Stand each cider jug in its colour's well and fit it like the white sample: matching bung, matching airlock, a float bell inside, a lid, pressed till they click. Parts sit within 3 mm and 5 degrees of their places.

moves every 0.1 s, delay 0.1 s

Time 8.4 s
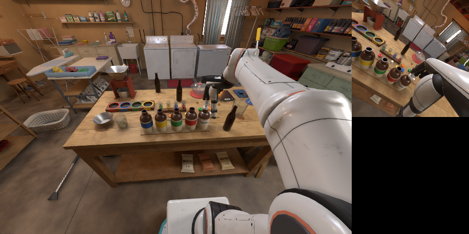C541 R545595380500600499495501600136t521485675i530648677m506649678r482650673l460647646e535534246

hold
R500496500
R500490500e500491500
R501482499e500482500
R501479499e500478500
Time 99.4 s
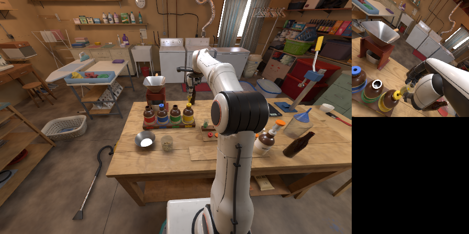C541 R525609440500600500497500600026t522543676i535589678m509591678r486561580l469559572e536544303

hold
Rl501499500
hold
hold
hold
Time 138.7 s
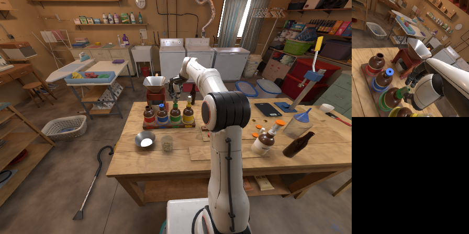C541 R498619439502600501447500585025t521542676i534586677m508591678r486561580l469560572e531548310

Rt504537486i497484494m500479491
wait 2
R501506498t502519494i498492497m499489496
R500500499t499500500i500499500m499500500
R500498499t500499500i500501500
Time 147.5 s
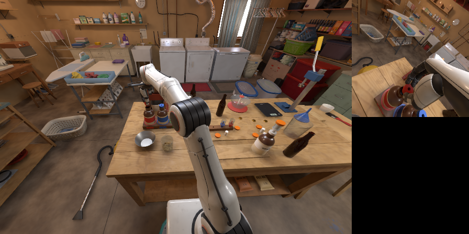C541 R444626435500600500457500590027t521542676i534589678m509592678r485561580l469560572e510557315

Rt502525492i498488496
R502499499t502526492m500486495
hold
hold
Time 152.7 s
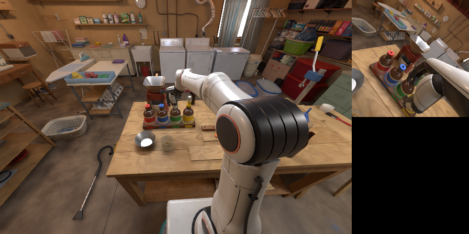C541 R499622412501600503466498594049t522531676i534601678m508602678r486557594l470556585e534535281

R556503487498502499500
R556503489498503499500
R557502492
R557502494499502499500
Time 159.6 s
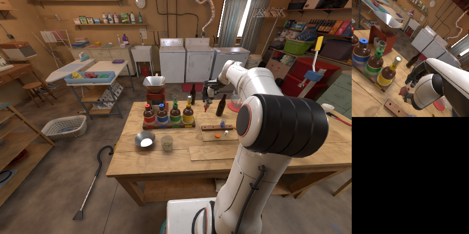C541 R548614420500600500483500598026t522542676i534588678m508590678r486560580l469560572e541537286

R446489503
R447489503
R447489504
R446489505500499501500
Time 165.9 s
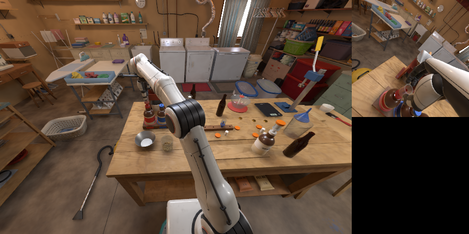C541 R444611436500600499481501598045t522534676i533600678m508600678r486559583l469558575e507559315

R521467491500501500500i500502500l500499505
R534479486r500499503l500500504
R544492482r500500503l500500502
R549503480r500500503l501500502
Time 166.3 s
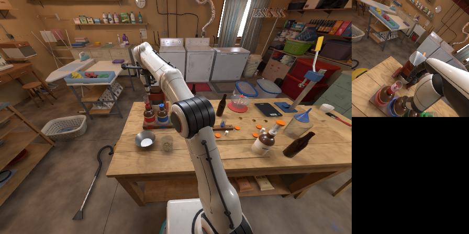C541 R456602431500600499482501598049t522531676i533602678m508602678r486558589l469557581e514550307

R552507480l501500502
R552509481r500500503l501500502
R553509482500501499500m501500500r500499502
R554510483l500499501
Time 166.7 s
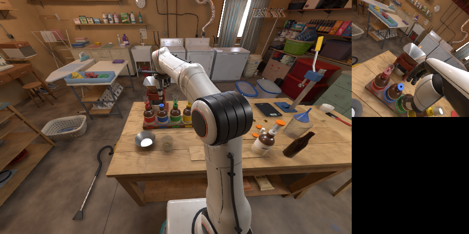C541 R478606423499600500482500598049t522531676i533602678m509602678r486557593l470556584e526540294

R554509484l500499501
R554509486
R554509487499501499500
R554510488
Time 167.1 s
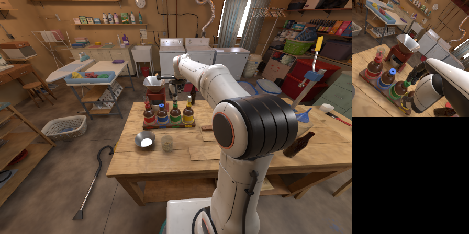C541 R502610417500600500483500599049t522531676i533602678m509602678r486557594l469555585e533536284

R554510490
R555510492500501500500
R554509493
R556509494500501499500
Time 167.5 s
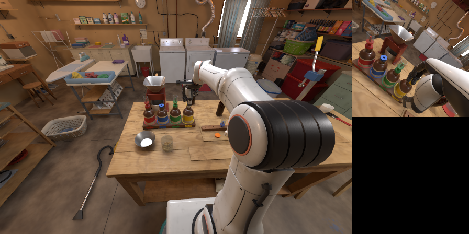C541 R525615414499600500484500599049t522531676i533602678m509602678r486557594l469555585e537535279

R555510496
R555510498
R555510500
R555509501500501499500
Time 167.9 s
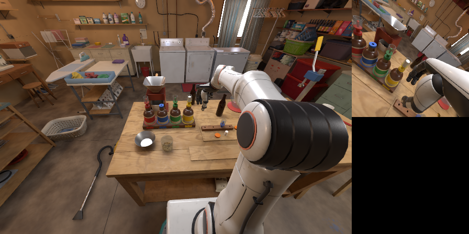C541 R549619413499600500484500599049t522531676i533602678m509602678r486557594l469555585e541535281

R555509503
R554509505500501499500
R554511506
R552514506
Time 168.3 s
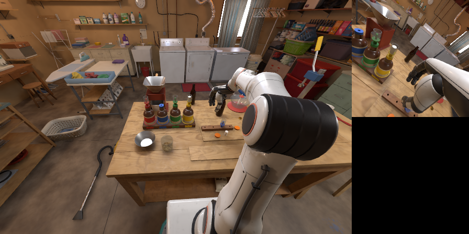C541 R572624416499600499485500599049t522531676i533602678m509602678r486557594l469555585e548538289

R549519506
R543527506501501499500
R536535505
R524539503501501499500
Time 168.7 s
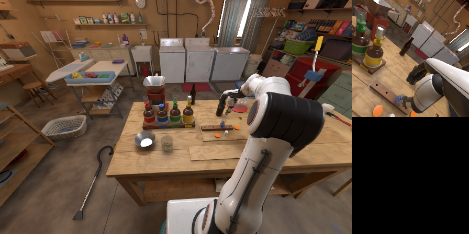C541 R591636419499600499486500599049t522531676i533602678m509602678r486557594l469555585e556543298

R513537501
R504528500
R500517499
R499507499
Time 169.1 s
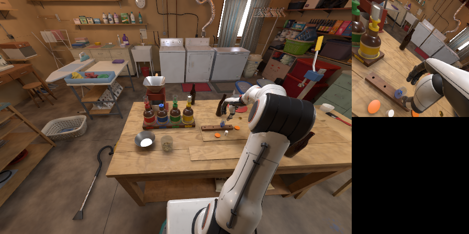C541 R595648419499600500486500599049t522531676i533602678m509602678r486557594l469555585e559546302

R499504498
R499501499
R499499499500501500500
hold
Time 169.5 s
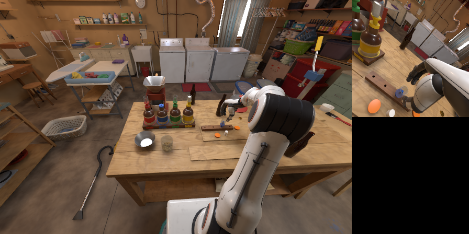C541 R595650419500600500486500599049t522531676i533602678m509602678r486557594l469555585e559546302

R499499499500500500500
R499499499
hold
hold
R498499499
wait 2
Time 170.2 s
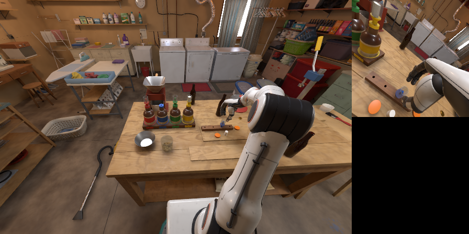C541 R594650419500600500487500599049t522531676i533602678m509602678r486557594l469555585e559546302

hold
R498507499
R497516499
R498521499
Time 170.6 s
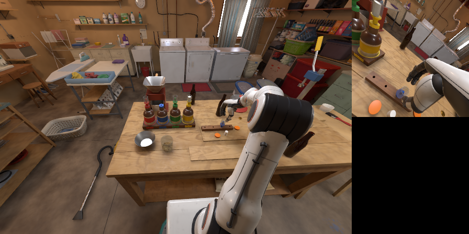C541 R594653419500600500487500599049t522531676i533602678m509602678r486557594l470555585e559547303

R499519498
R500514498
R500510499t500502500i500497500m500497500
R500506499t500508500i500491500m500491500
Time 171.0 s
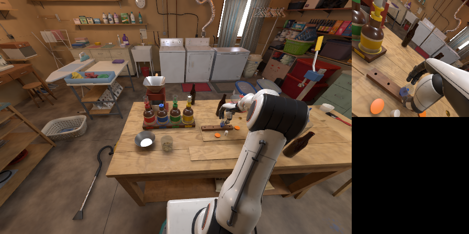C541 R594660419500600500487500599048t522531676i533601678m509601678r486557594l470555585e561549305

R499503499t500511500i500488500m500488500
R499500499t500510500i500487500m500487500
Rt500510500i500494500m500494500
Rt500500499i500499500m499498499
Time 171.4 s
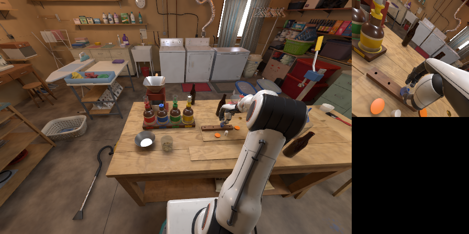C541 R594661419500600500487500599030t522539677i534589679m510591679r486557594l470555585e561549305

Rt501515495i499494497m499492496r500501498l501500498
Rt502530490i498486495m499484493r500500496l501501496
Rt504540485i497482493m499480491r500500496
R500496499r500500496l501501496
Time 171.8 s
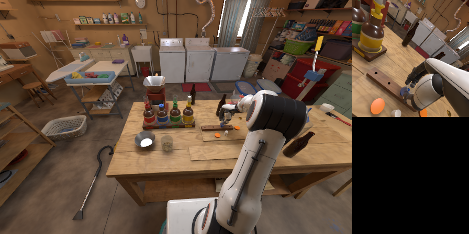C541 R594661419500600500487500599026t522541676i533587678m509591678r486557590l470556581e561549305

R500485498t503536487i497483494r500500496l501501497
R499472498t502528491i498486496m500483493r500500496l501501497
R493461498r499501496l500501497
R484456497t502527492i498487496m500484494r499501496l500501497
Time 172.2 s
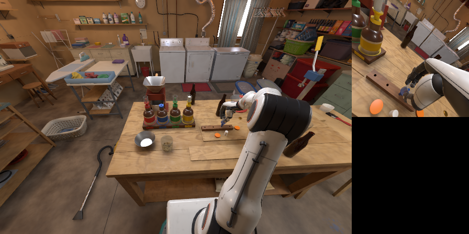C541 R593651419500600500487500599026t522541676i534587678m509591678r486557585l470557577e558546302

R471458494500501500500t502531490i498485495m499482493r500501496l500501497
R460466492t503535487i497483494m499480491r500501497l500501497
R452473491499501500500t503539485i497482493m499479490r500502497
R449478491l500501498
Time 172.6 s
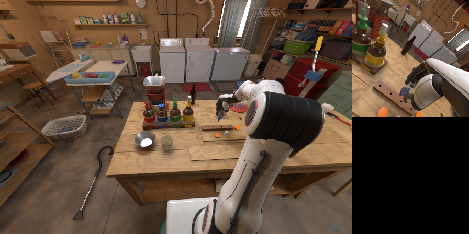C541 R577636416500600500489500599026t522541676i534587678m509591678r486559581l469559573e550540292

R448480493r499502499
R447480495r499502499
R447480496500501501500
R447480498
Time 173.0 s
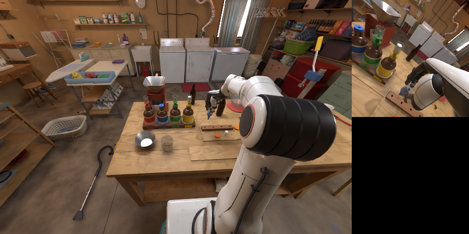C541 R554627414500600500490500599026t521542676i534586677m510591678r486561579l469560572e542536283

R448480500
R448479502499500501500
R448479504499501501500
R448479507
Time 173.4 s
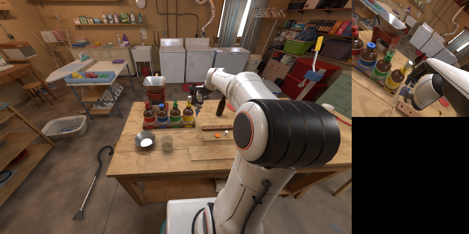C541 R532619416500600500491500600026t521542676i534586677m510591678r486561579l469560572e538535281

R449480509
R449479511500501501500
R450480512
R451480514
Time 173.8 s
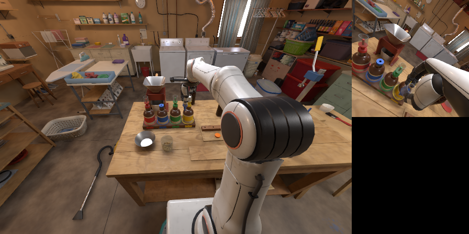C541 R510610421500600499493501600026t521542676i534586677m510591678r486561579l469560572e533537286

R451480516
R452479518501501500500
R453480519t505539486
R454482520
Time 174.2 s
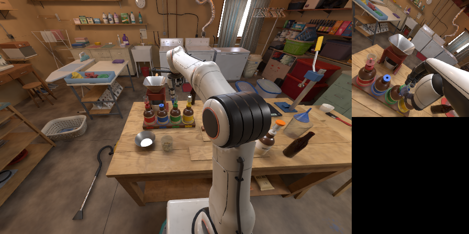C541 R488602429501600500494500600026t521541676i534586677m510591678r486561579l469560572e526541297

R458489520500500501500
R464498518
R475511513501500501500
R485521507
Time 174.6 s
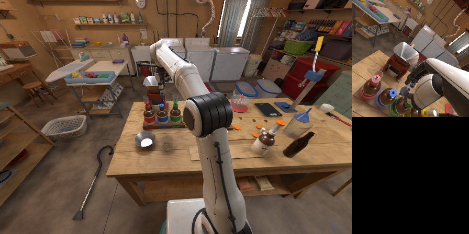C541 R472601436501600499494501600026t522541676i534586677m510591678r486561579l469560572e518550308

R495521503
R500515500
R502508499
R502503499t504536487i497484495m498480491
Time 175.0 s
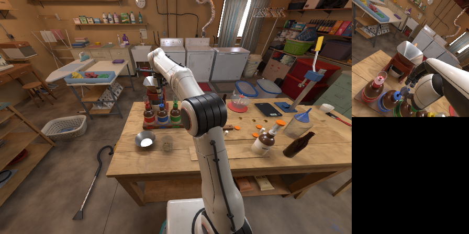C541 R470609437500600500494500600026t522541676i534586677m510591678r486561579l469560572e518550309

Rt504529490i497488496m498483493r500501499
R501499499t503527491m499484493
hold
hold
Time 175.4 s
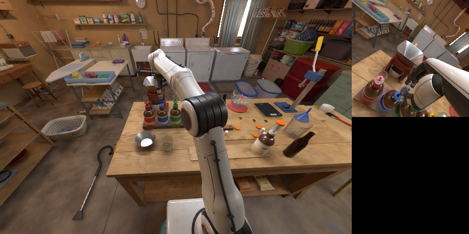C541 R470609438500600500494500600026t523541676i533587678m509590678r486561579l469560572e518550309

hold
R502499499
R503499499
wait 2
R502499498500501500500
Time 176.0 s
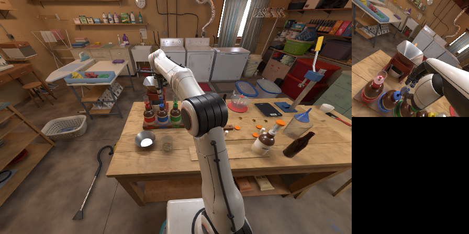C541 R471609438500600500494500600026t523541676i533587678m509590678r486561579l469560572e518550309

hold
hold
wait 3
R500502500499500501500
R500506500
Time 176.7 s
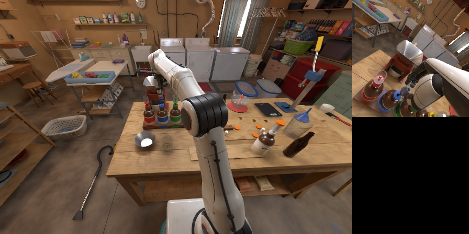C541 R471609437500600500495500600026t523541676i533587678m509590678r486561579l469560572e518550308

R500509500499500501500
R501509499t501527492
R502510499
R502511498
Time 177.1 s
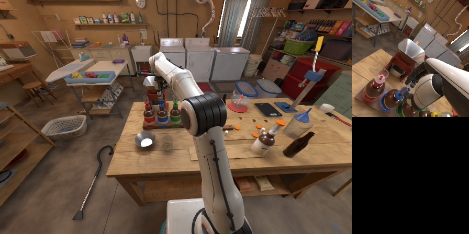C541 R470614438499600498495502600026t522541676i533587678m509590678r486561579l469560572e518550310

R501511498
R501510499
R501509499
R502508498
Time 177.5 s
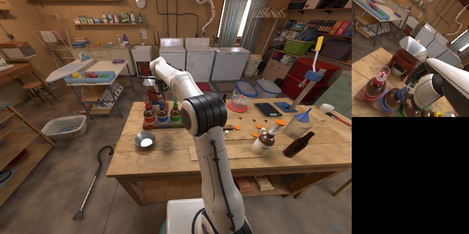C541 R470618438499600499495501600026t522541676i533587678m509590678r486561579l469560572e518550309

R502511498t502532489i498486495m499483493
R501513498t503536487i498484494m499481492
R501513498t503539485i497483494m499479491
Rt504539486i497482494m499480492
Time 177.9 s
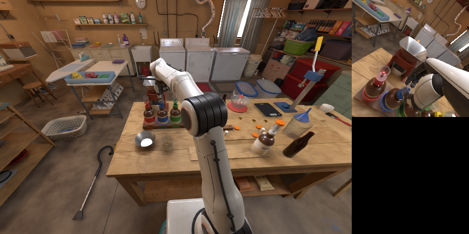C541 R470619438499600500495500600025t522542676i534586677m508590678r486561579l469560572e518550310

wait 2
R502506499t503529490i497486495m500484494
R502500499t501510498i499495499m500495499
R501498499t500499500i500501500m500501500
R502496499t500499500i500501500
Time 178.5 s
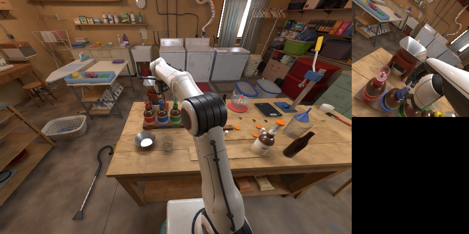C541 R470618438499600499495501600027t522540676i534587678m508591678r486561579l469560572e518550309

R502495498t500499499i500502499m500501499
R502492498t500499500i500502500m500502500
R501480499t500495500i500507500m500505500r500499502l500499502
R502468499500501500500t500498500i500505500m501502499
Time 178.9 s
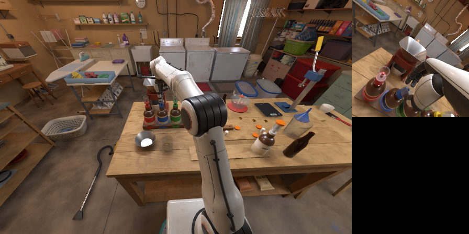C541 R470616437499600498495502600033t522538676i534591678m508594678r486561579l469560572e518550309

R507461497500504500500t500501500m501500500r500499502l500499502
R513462497500506500500r500497509l502496505
R522468496500507500500l501498504
R531477495500507500500r500499504l501497505
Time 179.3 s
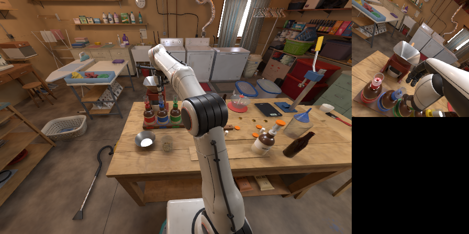C541 R474601437498600499501501600036t522538676i534595678m509595678r486558586l469556577e519549308

R541488493500507500500r500500503l501500506
R547496492499507500500r500500503
R552504492499508499500l500501504
R553508493500509499500r500500503l500500502
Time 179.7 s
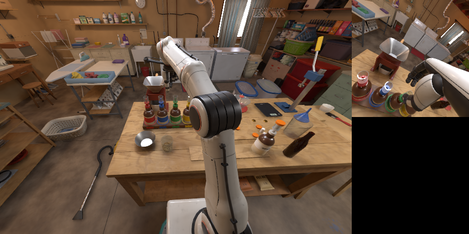C541 R492597435498600499512501599035t522538676i534595678m509595678r486558591l470556583e525544302

R554510492500509499500
R554510492500509499500
R554511492500509499500
R554511492500509499500
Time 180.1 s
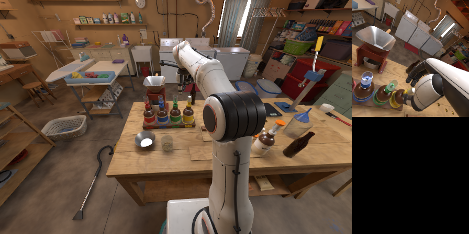C541 R515601432498600500526501597035t522538676i534595678m509595678r486557593l470555585e532540296

R554510492500510499500
R553510492500510499500
R554511491500509499500
R554511492500509499500
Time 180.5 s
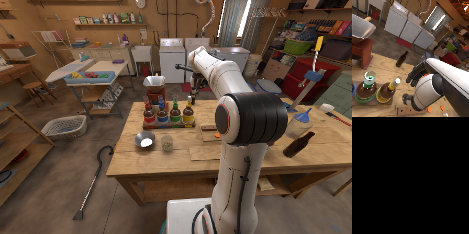C541 R538606429498600500539501592035t522538676i534595678m509595678r486557593l470555585e537539292

R553510492500509499500
R553510492499509499500
R553510492500509499500
R553511492500509499500
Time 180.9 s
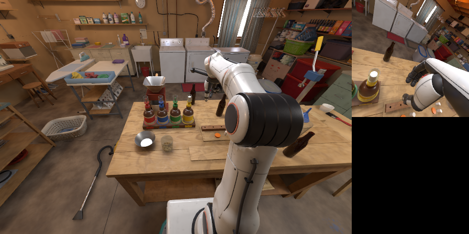C541 R561611426498600500551501586035t522538676i534595678m509595678r486557593l470555585e541539292

R552510491500509499500
R553510492500509498500
R553510492500509498500
R552510492500509499500
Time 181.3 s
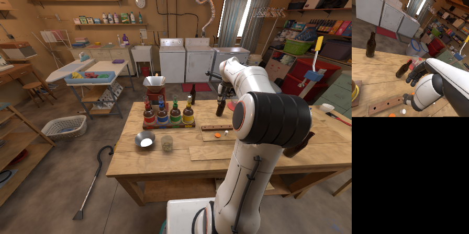C541 R581616423498600500561501579035t522538676i534595678m509595678r486557593l470555585e544539293

R553510492500510499500
R553510492500510499500
R553510492500509499500
R553510492501509498500
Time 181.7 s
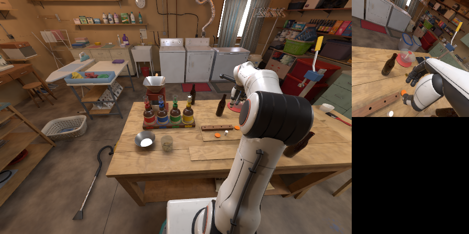C541 R607621420498600500573502569035t522538676i534595678m509595678r486557593l470555585e552543298

R552511492501509498500
R553510492500509499500
R553510492500509499500
R553510492500509499500
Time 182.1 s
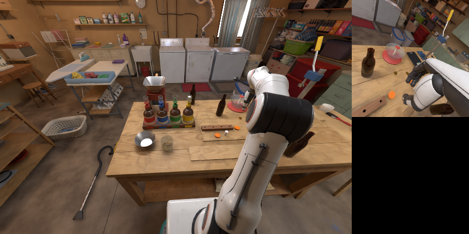C541 R630626417498600500581502558035t522538676i534595678m509595678r486557593l470555585e560547303

R552511492500509498500
R551513492501509498500
R548517493501509499500
R545521494500509499500
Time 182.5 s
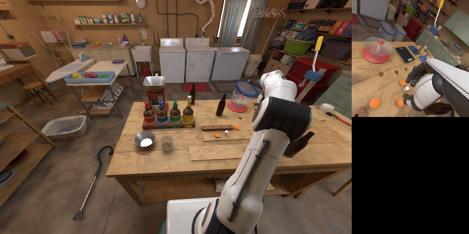C541 R653632414498600500588501547035t522538676i534595678m509595678r486557593l470555585e571555309

R540527495500509498500
R535533495500509498500
R527537496501508498500
R520541496501508498500
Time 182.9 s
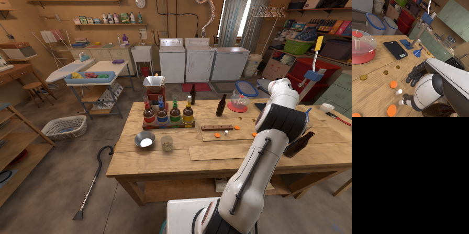C541 R670645412499600499594501535035t522538676i534595678m509595678r486557593l470555585e579566315

R512541498501507499500
R505537500500505499500
R501527500500503499500
R499516500
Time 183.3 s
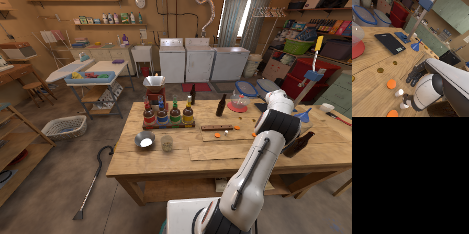C541 R675662411499600500596501526035t522538676i534595678m509595678r486557594l470555585e583572318

R499507499
R499503499500500499500
hold
R498499499
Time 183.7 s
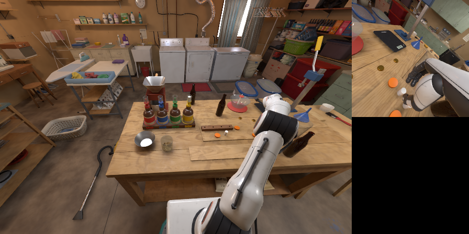C541 R675666411500600500597500526035t522538676i534595678m509595678r486557594l470555585e583573319

hold
hold
hold
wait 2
R497498500
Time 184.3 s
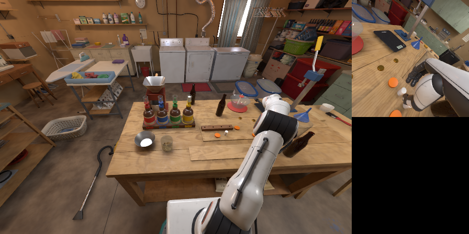C541 R675666411500600500597500526035t522538676i534595678m509595678r486557594l470555585e583573319

hold
hold
hold
R499506500
